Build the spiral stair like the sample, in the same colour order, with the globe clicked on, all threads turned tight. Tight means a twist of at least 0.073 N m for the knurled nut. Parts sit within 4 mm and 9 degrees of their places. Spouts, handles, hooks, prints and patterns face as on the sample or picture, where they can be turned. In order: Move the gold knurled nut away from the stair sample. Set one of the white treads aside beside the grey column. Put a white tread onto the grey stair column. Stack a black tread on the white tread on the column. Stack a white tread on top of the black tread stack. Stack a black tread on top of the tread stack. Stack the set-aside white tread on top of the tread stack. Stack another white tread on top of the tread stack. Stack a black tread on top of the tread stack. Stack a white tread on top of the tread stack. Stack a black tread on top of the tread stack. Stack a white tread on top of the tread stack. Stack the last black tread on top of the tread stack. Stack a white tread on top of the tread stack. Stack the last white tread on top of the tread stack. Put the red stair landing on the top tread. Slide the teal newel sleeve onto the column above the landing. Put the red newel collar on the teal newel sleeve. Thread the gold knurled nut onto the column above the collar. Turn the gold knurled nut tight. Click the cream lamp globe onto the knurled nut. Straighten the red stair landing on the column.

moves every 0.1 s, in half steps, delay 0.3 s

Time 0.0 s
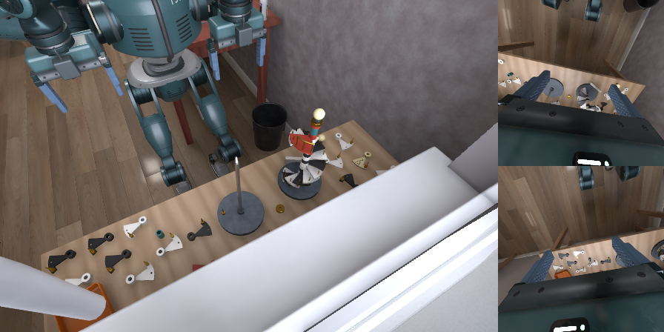C555 R411596363500600500588500547110e338555371 L493598392500600501589500546110e539555450

hold
B501502501
B504507503
B507515505
B511522507
B514527509
B516531511
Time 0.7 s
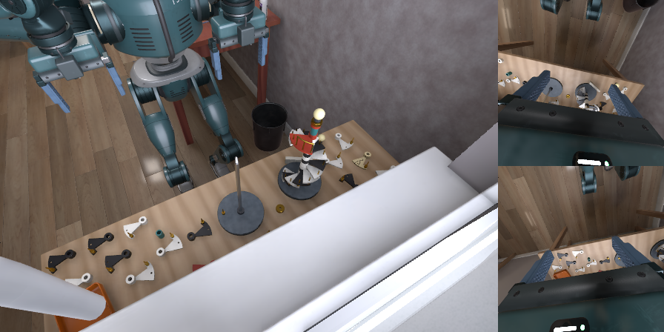C555 R413596362500600500588500547110e339555371 L495598392500600501589500546110e540555450

B516533512
B516534512
B516533511
B514529510
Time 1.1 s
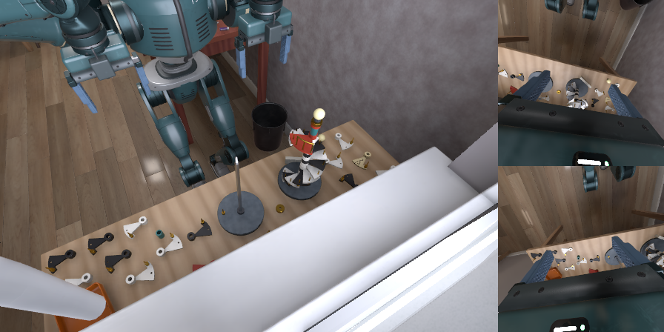C555 R430596362500600500587500550110e354555369 L511598395500600501587500549110e553555454

B512524509
B509517507
B505510504
hold
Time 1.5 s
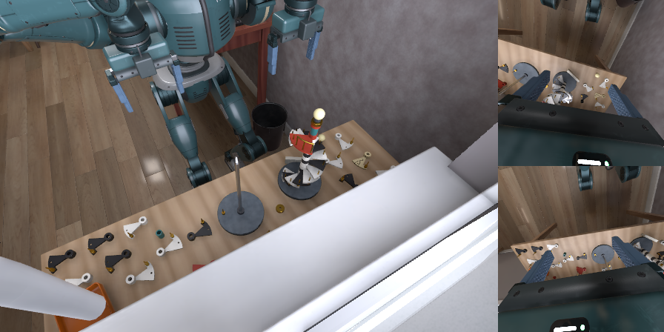C555 R448596364500600500585500552110e373555368 L528598398499600500586500552110e569555459

hold
hold
hold
hold
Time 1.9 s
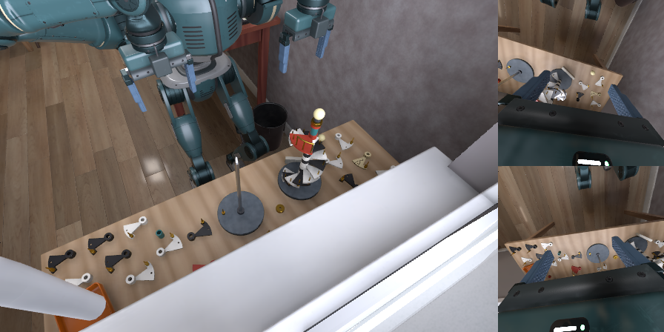C555 R453596364500600500585500553110e380555367 L533598399499600500585500553110e575555461

R505500498500510500460
R510500495500520500460
R516500491500530500460
R519500490500536500460
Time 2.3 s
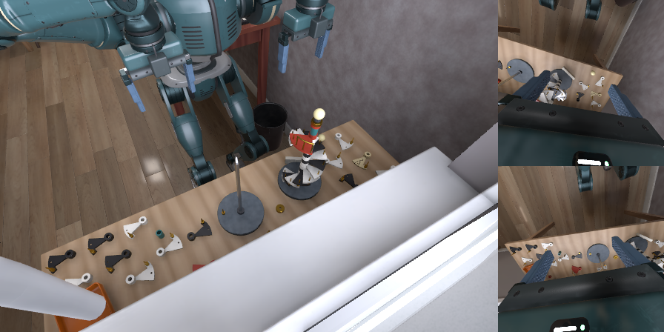C555 R453596364500600500585500553110e379555367 L533598399500600500585500553110e574555461

R519500490500538500460
R519500490500538500460
R519500490500538500462e518482503
R521500489500538500500
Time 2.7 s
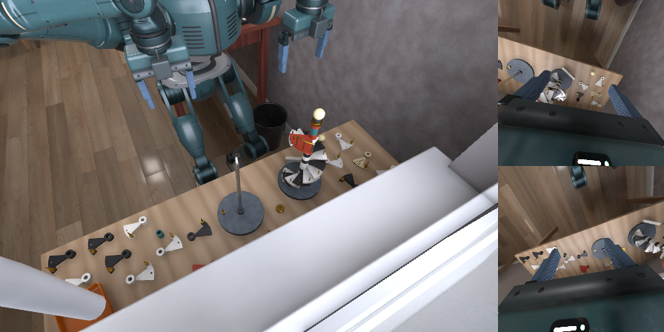C555 R457596362500600500595500532079e382553366 L533598399500600500585500553110e574555461

R521500491500538500500
R519500490500538500500
R519500490500538500500
R519500490500538500500
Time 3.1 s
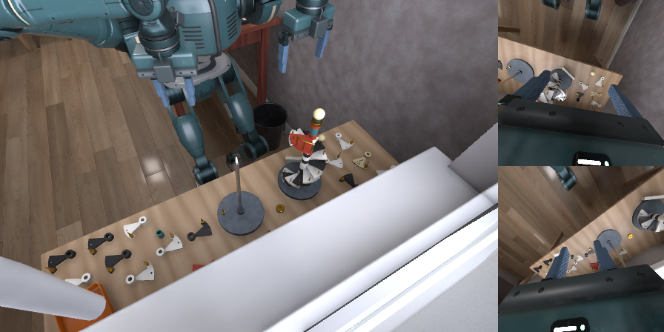C555 R461596360500600500600500504043e387550367 L533598399500600500585500553110e574555461

R521500491500538500500
R521500489498538499500e519482505
R520500488498538499500
R519500490500538500500
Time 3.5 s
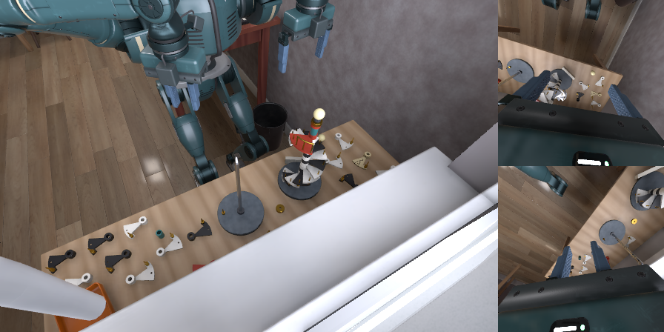C555 R465596358499600500597501475036e391548366 L533598399500600500585500553110e574555461

R519500490501538498500
R520500488500538500500
R519500490500538500500
R521500491500538500500
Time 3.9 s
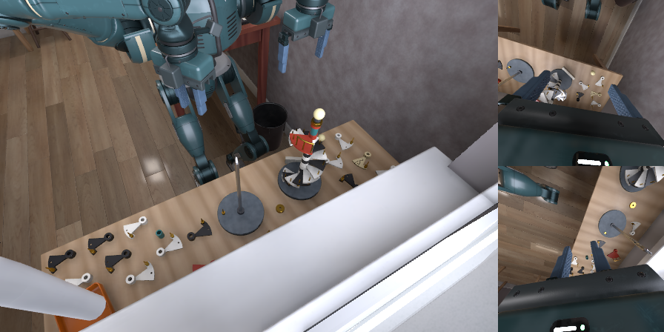C555 R469596356500600500586500449036e395545367 L533598399500600500585500553110e574555461

R521500491500538500500e521486506
R521500489500538500500e523484507
R520500488498538499500
R519500490500538500500
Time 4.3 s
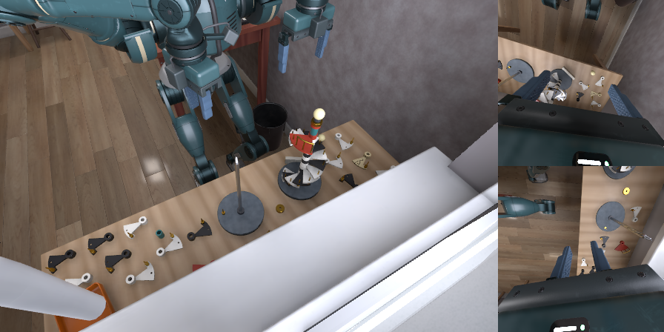C555 R474596354500600500568501427036e400543367 L533598399500600500585500553110e574555461

R519500490500538500500
R521500489500538500500
R521500489500538500500
R519500490500538500500
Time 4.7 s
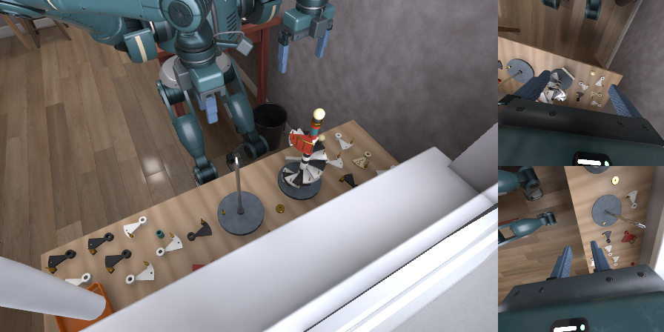C555 R478596351500600500545501411036e404541368 L533598399500600500585500553110e574555461

R519500490498538499500
R519500490498538499500
R521500491500538500500
R521500491500538500500e521506495
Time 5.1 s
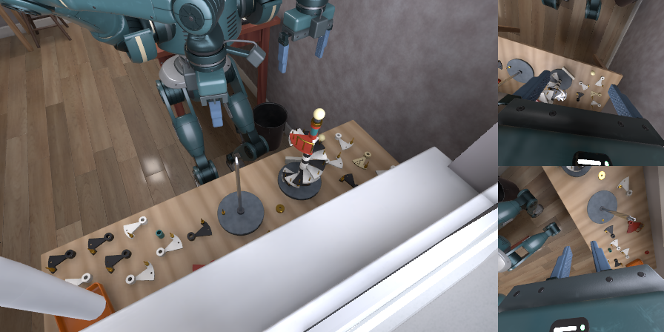C555 R482596349500600500517500402036e410539368 L533598399500600500585500553110e574555461

R520500488500538500500
R520500488500538500500
R519500490500538500500
R521500491498538499500e520504499
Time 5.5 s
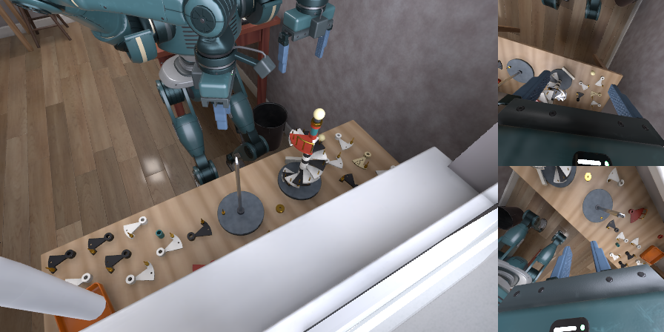C555 R487596347500600500489500401036e414539369 L533598399500600500585500553110e574555461

R521500491498538499500e517510494
R521500491500538500500
R520500488500538500500
R520500488501538498500
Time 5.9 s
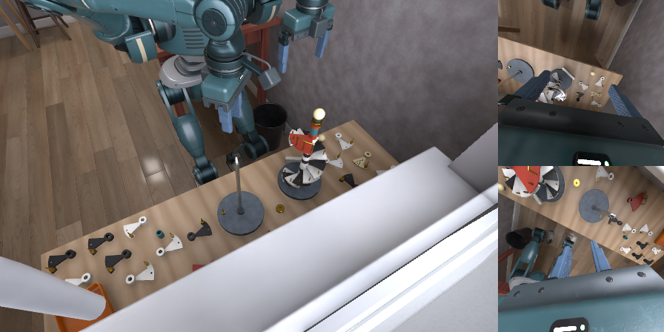C555 R491596345500600500461500408036e419540368 L533598399500600500585500553110e574555461

R520500488501538498500
R519500490500536500500
R521500491500538500500e523512496
R521500491500538500500e521512495
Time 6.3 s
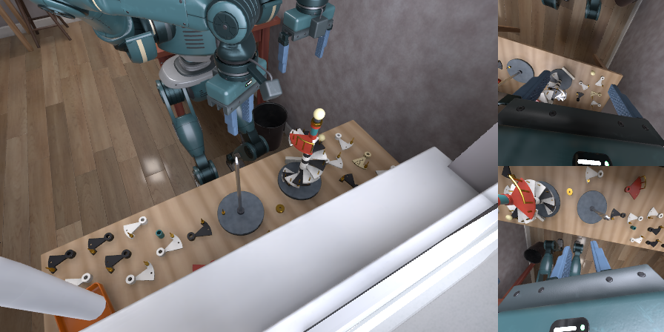C555 R495596343500600500436500423036e424541368 L533598399500600500585500553110e574555461

R520500488500538500500
R519500490500538500500
R521504491498538499500
R521506489498538499500e524512499
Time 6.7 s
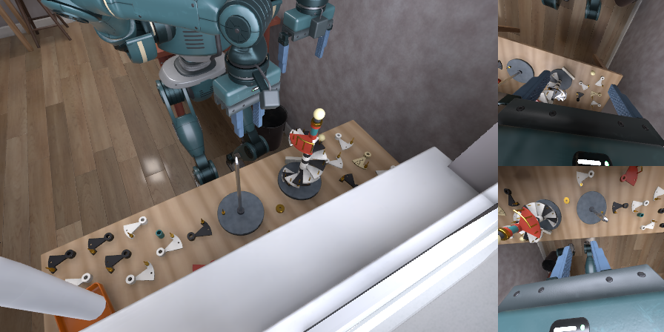C555 R500596341500600501417500444036e429542368 L533598399500600500585500553110e574555461

R521510489500538500500e522520493
R519512490500538500500
R519516490500538500500
R521520491500538500500
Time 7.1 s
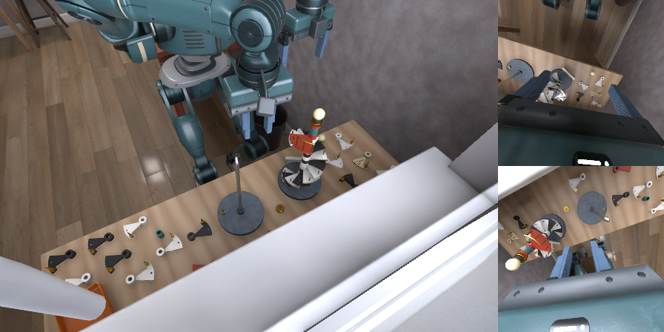C555 R504597338500600500405500470036e434543369 L533598399500600500585500553110e574555461

R521528489500538500500
R521534489500538500500e518528492
R519540490500538500500e518532488
R519550490500538500500e518528492
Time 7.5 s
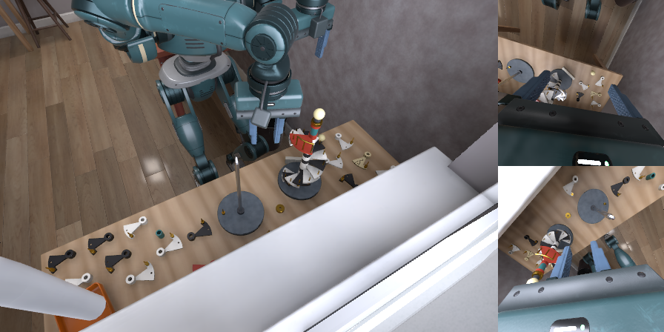C555 R508601336500600500400500498036e440547368 L533598399500600500585500553110e574555461

R519562490498538499500e518530492
R521574491501536498500e517542485
R521590491501536498500e519550484
R519596490500534500500
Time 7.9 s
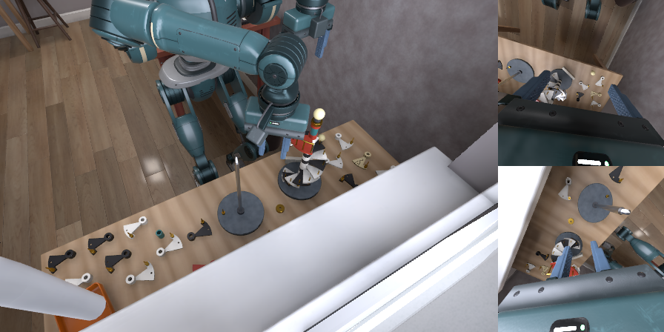C555 R512611334500600500404500526036e444553367 L533598399500600500585500553110e574555461

R511564494500522500500
R503520497
hold
hold
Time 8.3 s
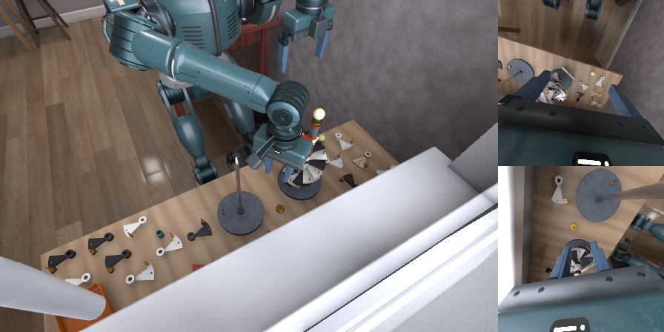C555 R516630332500600501413499550036e449563364 L533598399500600500585500553110e574555461

R508544495500514500500
R516588491500530500500e521562491
R518604492500534500500
R516590491498530499500
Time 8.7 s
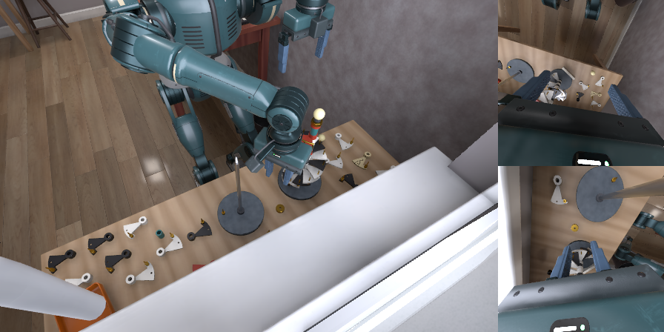C555 R517631332501600500414500552036e449564364 L533598399500600500585500553110e574555461

R513566494498522499500
R510542497500514500500
R503518497
R500506500
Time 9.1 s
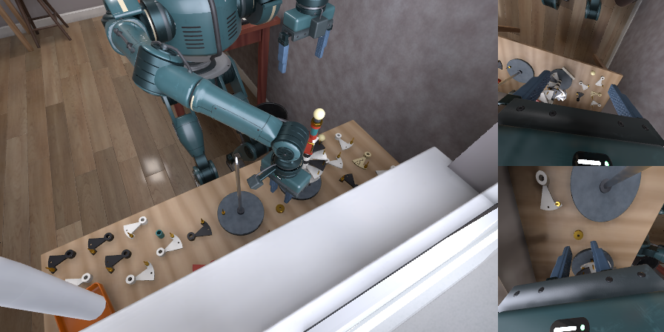C555 R520651330500600500429500570036e454577363 L533598399500600500585500553110e574555461

hold
hold
hold
R500508500
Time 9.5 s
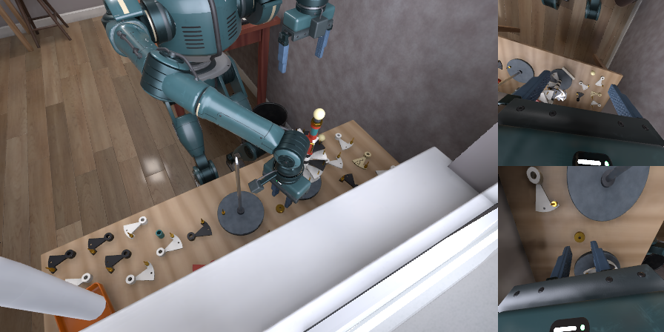C555 R521655330500600500432500573036e457581364 L533598399500600500585500553110e574555461

R501518498
R501532496
R501542496e504534501
R499540497e500532500
R499530497e498526499
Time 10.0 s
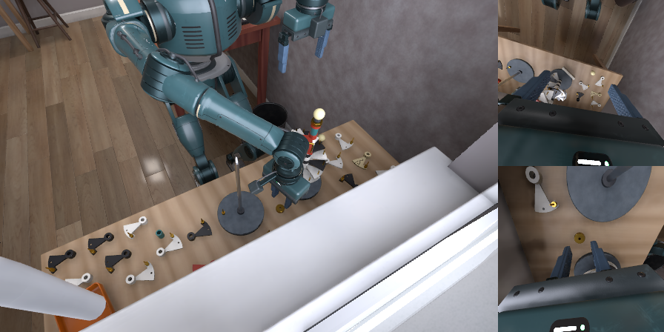C555 R521657330500600500432500573036e457582364 L533598399500600500585500553110e574555461

R500522500e503518499
R502518501e506508502
R500510500e504502501
Re500500500
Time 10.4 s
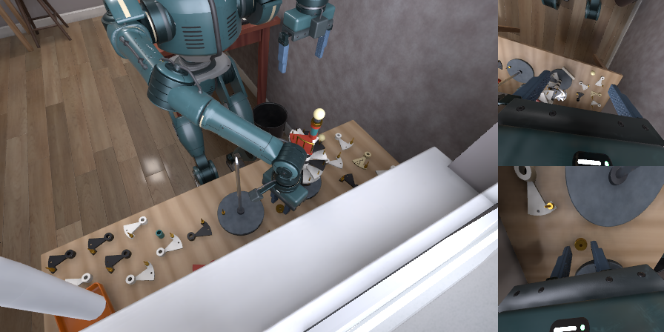C555 R521665329500600500432500573036e458588364 L533598399500600500585500553110e574555461

R500500500
R500500500500500500464
hold
hold
